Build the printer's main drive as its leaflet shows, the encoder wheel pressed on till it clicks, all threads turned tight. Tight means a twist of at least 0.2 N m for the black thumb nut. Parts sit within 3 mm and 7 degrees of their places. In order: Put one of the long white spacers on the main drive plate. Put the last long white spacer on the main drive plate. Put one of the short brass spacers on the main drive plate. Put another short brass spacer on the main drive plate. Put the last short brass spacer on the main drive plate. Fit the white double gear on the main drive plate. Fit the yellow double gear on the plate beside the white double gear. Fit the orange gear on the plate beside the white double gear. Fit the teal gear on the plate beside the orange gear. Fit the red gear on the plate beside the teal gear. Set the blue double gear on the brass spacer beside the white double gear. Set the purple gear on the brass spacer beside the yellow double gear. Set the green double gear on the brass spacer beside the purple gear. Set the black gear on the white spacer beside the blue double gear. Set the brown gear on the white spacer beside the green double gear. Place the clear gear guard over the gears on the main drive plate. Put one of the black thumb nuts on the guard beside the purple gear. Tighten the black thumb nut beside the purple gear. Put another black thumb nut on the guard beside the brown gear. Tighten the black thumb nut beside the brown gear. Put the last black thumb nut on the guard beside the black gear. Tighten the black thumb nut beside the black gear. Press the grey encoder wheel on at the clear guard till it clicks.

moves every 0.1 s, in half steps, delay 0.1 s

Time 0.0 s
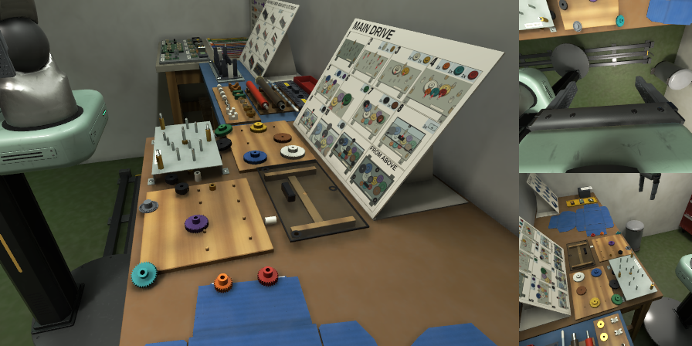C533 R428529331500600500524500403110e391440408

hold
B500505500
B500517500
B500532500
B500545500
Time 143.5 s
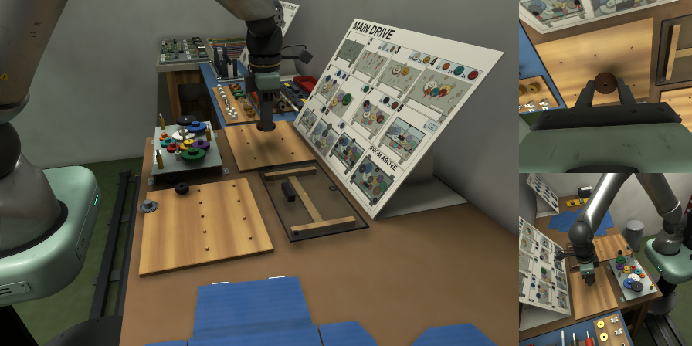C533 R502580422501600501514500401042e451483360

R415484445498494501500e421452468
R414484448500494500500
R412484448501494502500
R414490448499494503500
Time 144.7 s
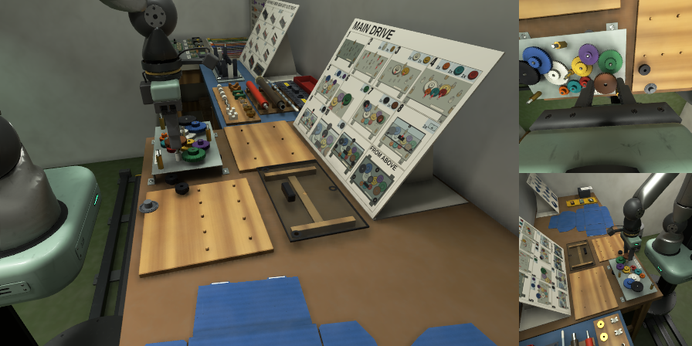C533 R458576395501600500524500403042e391463367

hold
R500506500
R500514500
R500516500
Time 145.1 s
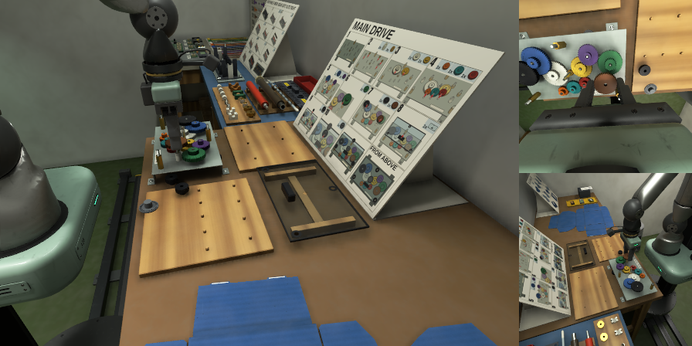C533 R458577395500600500524500403042e392463367

R500514500
R500514500
R500514500
hold
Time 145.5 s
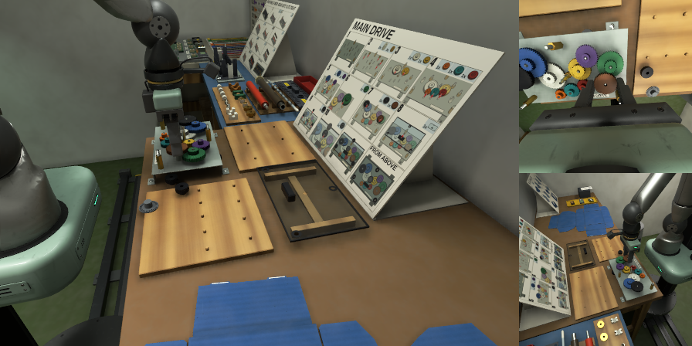C533 R458580395500600500524500403042e396462364

hold
hold
R501502502500500500510
R501502502500500500504
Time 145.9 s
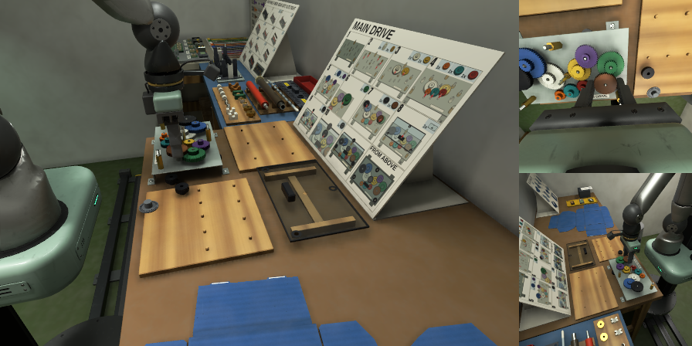C533 R458581395500600500524500403042e397462363

R500500500
hold
hold
hold
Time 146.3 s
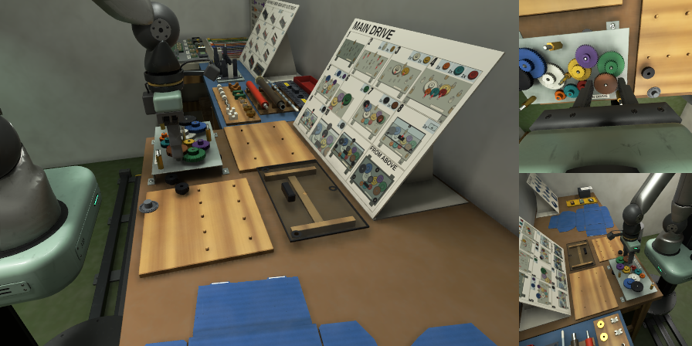C533 R458581395500600500524500403046e397462363

hold
R502486499
R505470497500496500500
R523460487500480500500
R546462476500462500478
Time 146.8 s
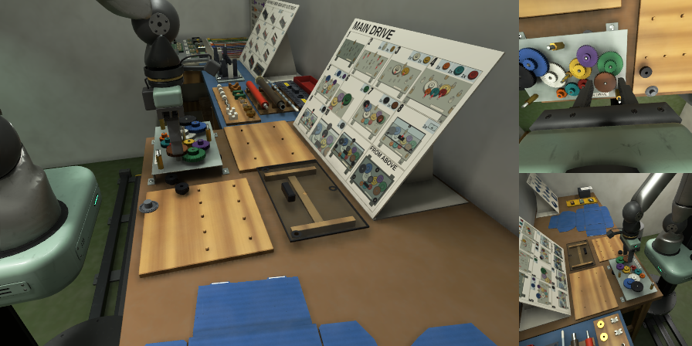C533 R458579395500600500525500403046e394462365

R568480466500446500500
R580500458500434500500
R587510455500430500500e597512424
R585510456499430498500e593520421
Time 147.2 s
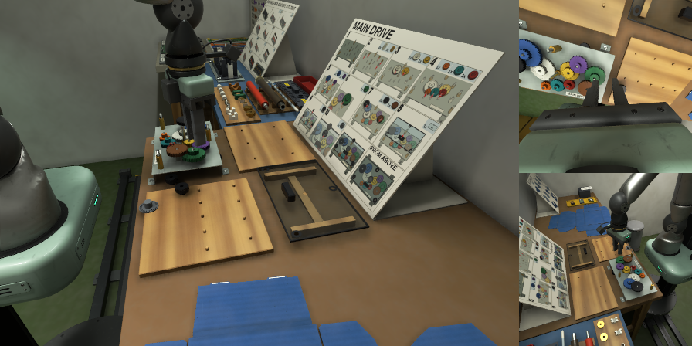C533 R470573389500600500555500417024e404463358

R587508455499428498500e584528425
R586508458499428498500
R588510457499430498500
R585510456499432498500
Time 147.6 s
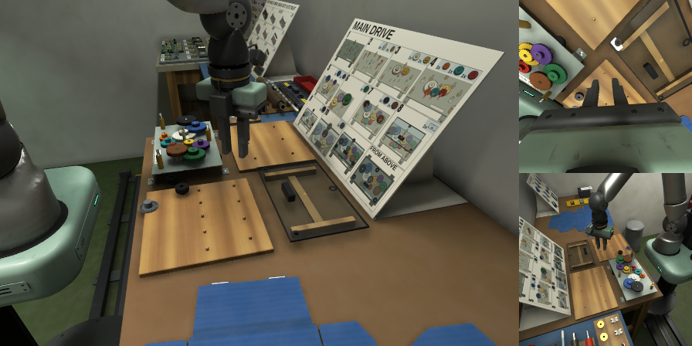C533 R491575378500600500593500464024e423469341

R578508459500436500500
R568508466500444500500
R548506475499458498500
R531504486499474498500
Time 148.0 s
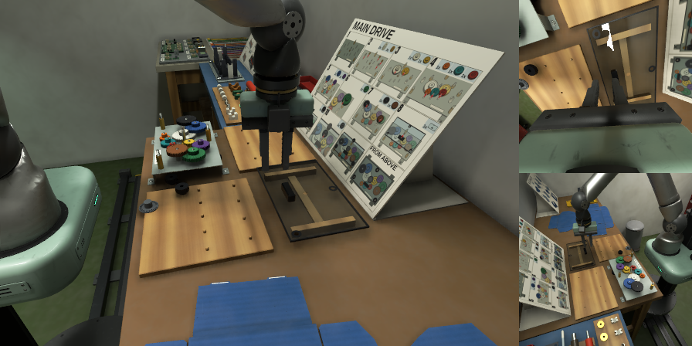C533 R509577369500600501599500512024e438479329

R514500493499488498500
hold
hold
hold
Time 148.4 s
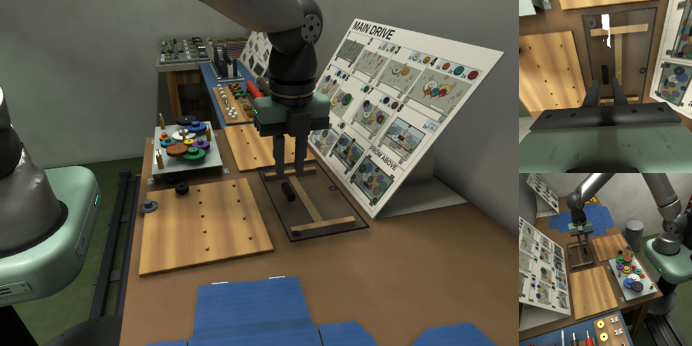C533 R513578367500600500597500525024e441481327

R500516500
R503530501
R503540501
R500542500
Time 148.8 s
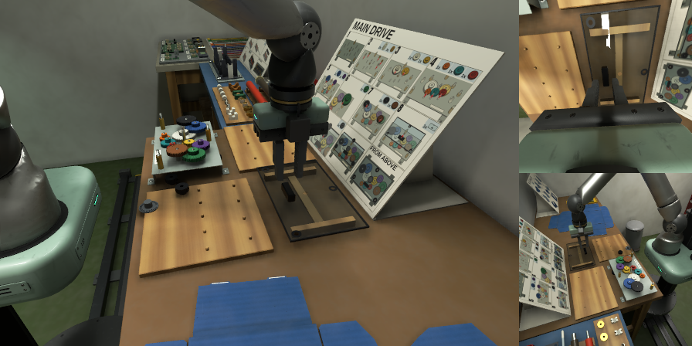C533 R513581367500600500597500524024e442482327

R500536500
R500526500
hold
R500504500
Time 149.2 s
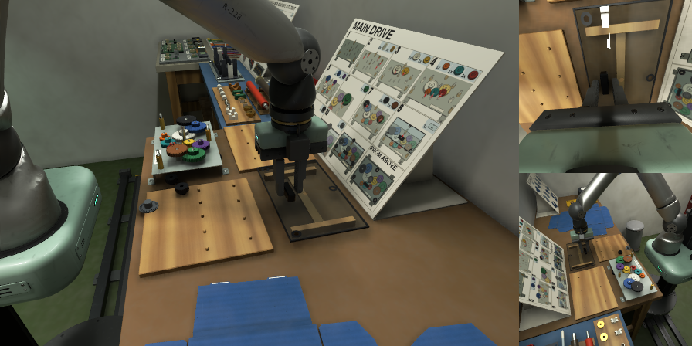C533 R513589367500600500597500524024e446485327

R500500500500500500484
Re501504493
hold
hold
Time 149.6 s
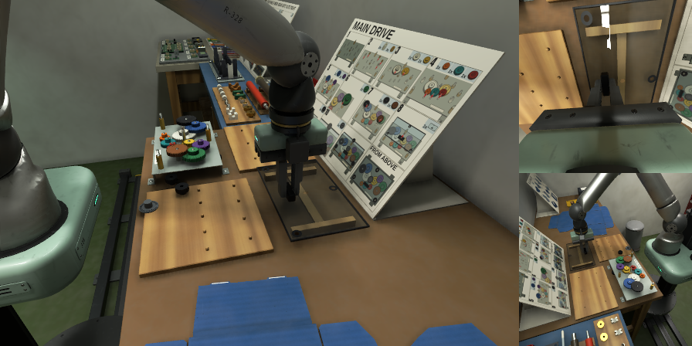C533 R513589367500600500597500524013e446485326

hold
hold
R498482501
R494464505
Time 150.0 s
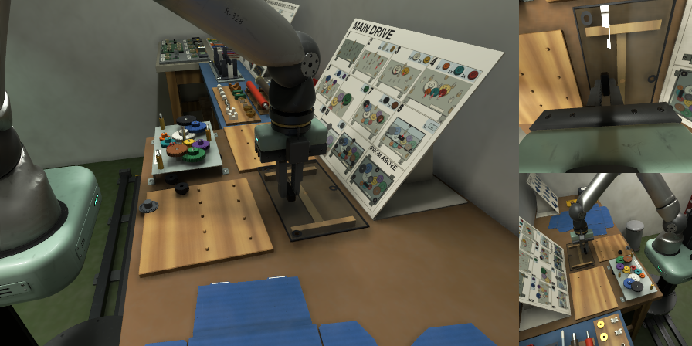C533 R513589367500600500597500524013e446486326

R474452519
R452450534
R432456547
R422468554
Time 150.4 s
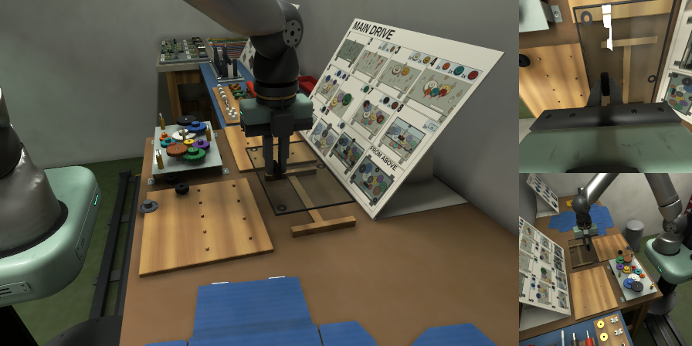C533 R506579372501600500597499524013e439479329

R419474558
R419476558
R417478559e437468540
R417482559e436470543
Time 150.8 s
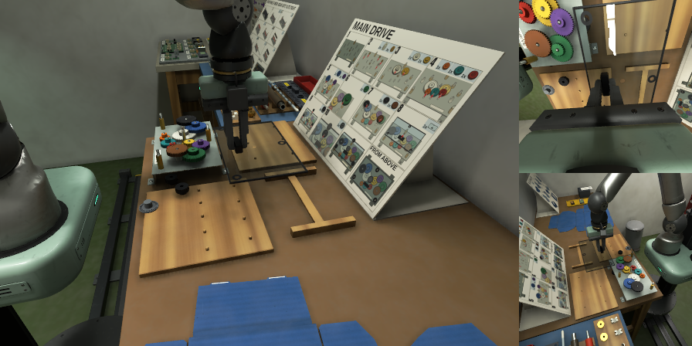C533 R490573383501600500597499524013e425470338

R417490559e435474550
R415496559e431478556
R423500553e431482561
R432502547e455490532
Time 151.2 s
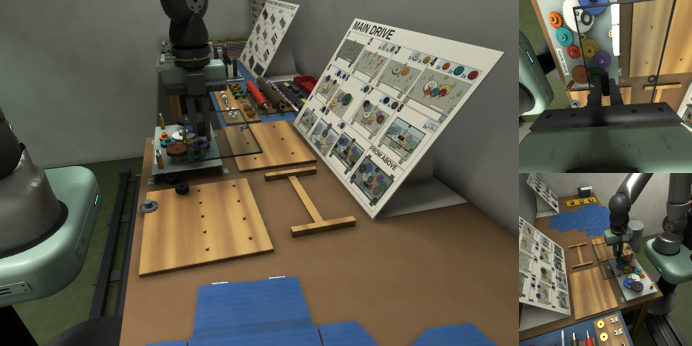C533 R471571396501600500597499524013e410464349

R433502547e488498488
R433500547e503502472
R439498544e502502481
R457500531
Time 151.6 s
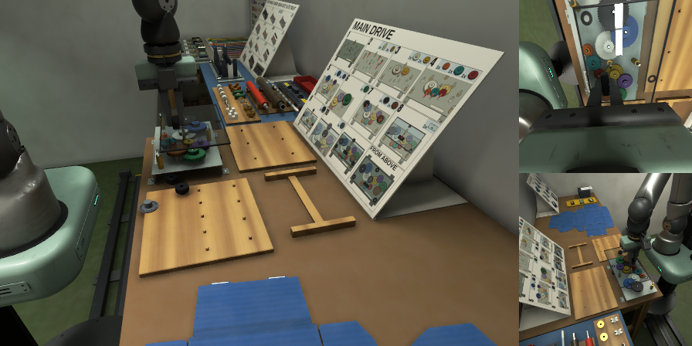C533 R456571407501600500597499524013e404463351

R476500515
R490500507
hold
hold
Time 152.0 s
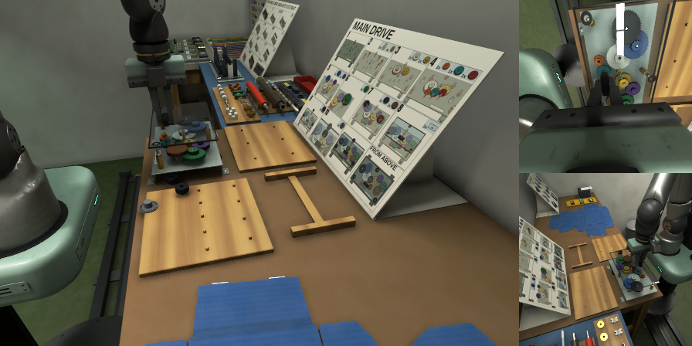C533 R449572411500600500597500524013e404463350

hold
R501506502
R501512502
R501514502
R500512500
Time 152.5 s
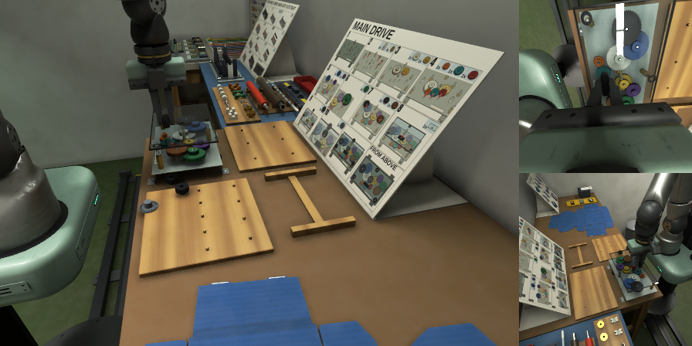C533 R449573412500600500597500524013e404463352

R500510500
R500510500
R500512500
R500514500
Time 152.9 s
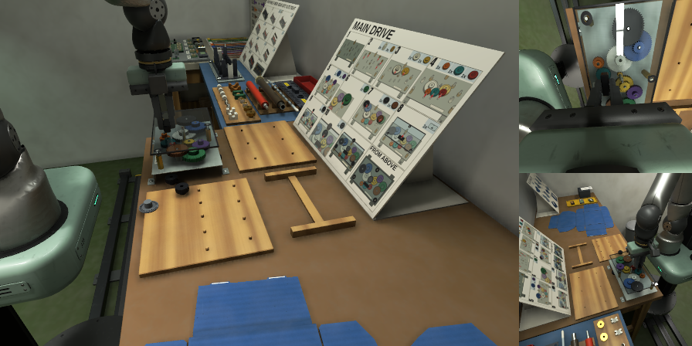C533 R449576412500600500597500524013e402463357

hold
hold
hold
hold
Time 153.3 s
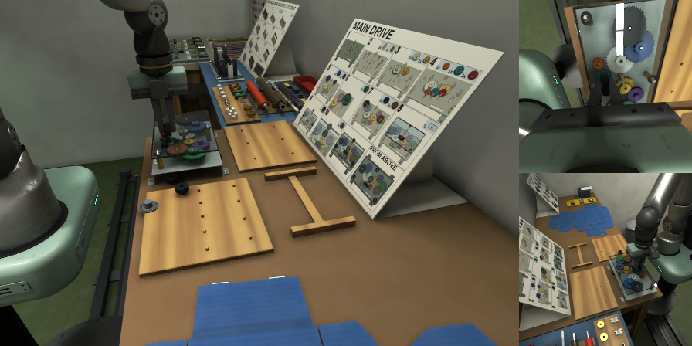C533 R449577412500600500597500524013e400462360

R500502500500500500510
R500502500500500500507
hold
hold
hold
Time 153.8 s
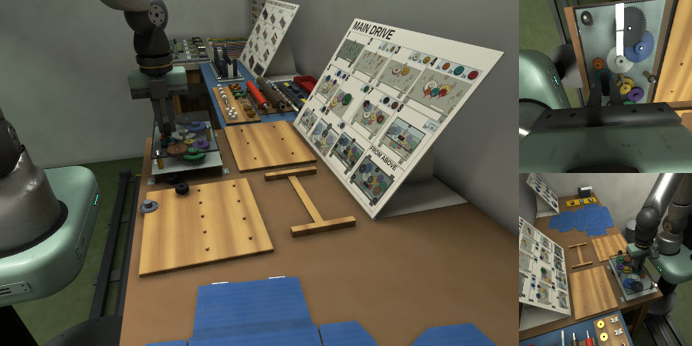C533 R449577412500600500597500524013e400462360

hold
R500500500
hold
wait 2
R500486500
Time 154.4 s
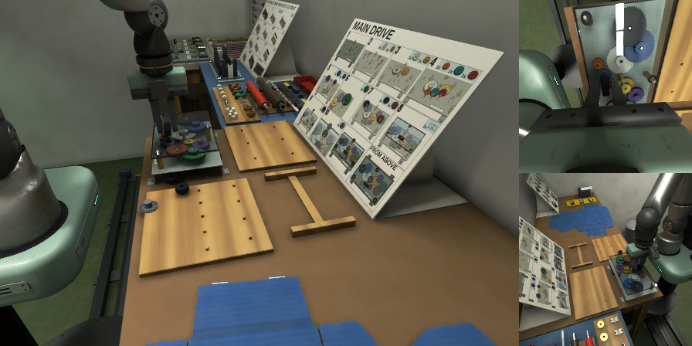C533 R449577412500600500597500524020e400462360

R500468500
R502452499
R500444500500500500511e518508439
R499454498e509506458
